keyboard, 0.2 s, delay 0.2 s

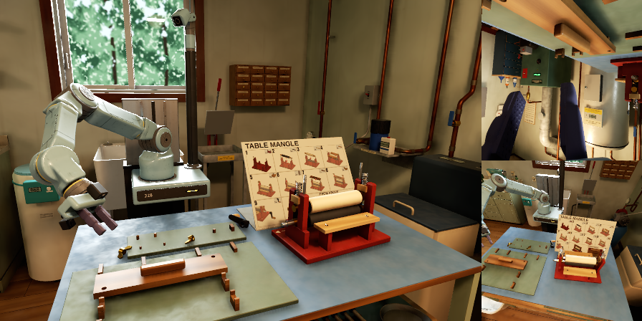R -294 311 648, 72 65 -25, 14 22 96, 37. Base. Camera 454, 0 23 97, 100 -1 0

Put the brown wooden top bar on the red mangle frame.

> d26 f12 s1 i2 q5 j13
